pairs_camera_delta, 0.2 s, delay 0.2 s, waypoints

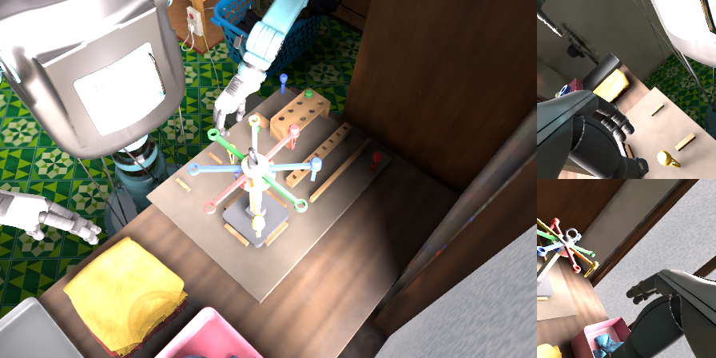R -338 90 688, 32 53 78, 94 -8 -33, 96, tips 15 -12 123, 21 106 124, 4 106 125. L -92 -139 1031, -2 53 85, 67 -62 40, 37, tips 15 -21 125, 21 -73 126, 4 -73 126. Base. Camera 991, 2 -53 -85

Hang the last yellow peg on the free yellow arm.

R: position x=+1 y=+0 z=+0 middle middle_x=+0 middle_y=+0 middle_z=+0 | L: position x=-9 y=+32 z=+45 rotation rx=-0.1 ry=-0.1 rz=+0.0 grip=-1 thumb thumb_x=+0 thumb_y=-1 thumb_z=+0 index index_x=+0 index_y=+0 index_z=+0 middle middle_x=+0 middle_y=+0 middle_z=+0 | base forward=+0 left=+0 turn_left=+0.0
